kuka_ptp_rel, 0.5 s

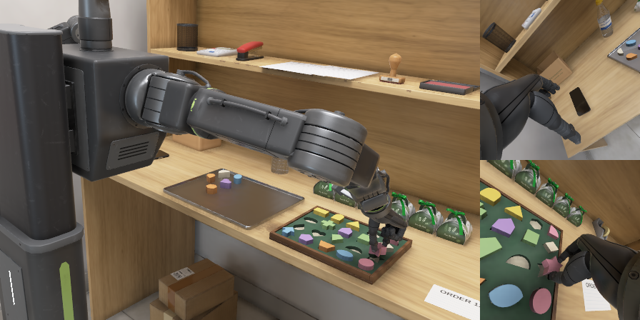R joints 72 91 -100 106 47 -37 58, 442 -488 51, -1 0 -100, 95 -30 -1, 9, tips 12 24 105, 13 53 106, 6 37 55, -8 35 49, -18 34 45. L joints -56 71 82 131 83 -81 23, 361 413 282, 0 0 -100, -100 0 0, 81, tips 13 10 103, 18 -89 104, 3 -90 105, -11 -90 102, -24 -88 86. Torso joints 666. Base. Camera -454 -818 552, 72 61 -33, 66 -75 5

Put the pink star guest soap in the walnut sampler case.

R: PTP_REL {A1 -0.22, A2 0.10, A3 -0.18, A4 0.20, A5 -0.67, A6 0.66, A7 0.90}
R: GRIP(0.0)
